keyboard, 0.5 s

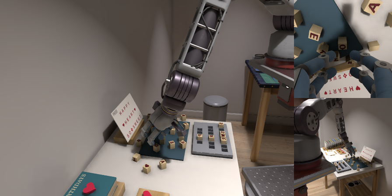R 0 423 630, -34 87 36, -73 0 -68, 25, tips 19 -21 147, 18 21 147, -18 21 147, -18 -21 147. Base. Camera 491, -2 40 92, 100 6 0

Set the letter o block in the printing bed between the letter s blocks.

> a1 f8 w1 q1 x1
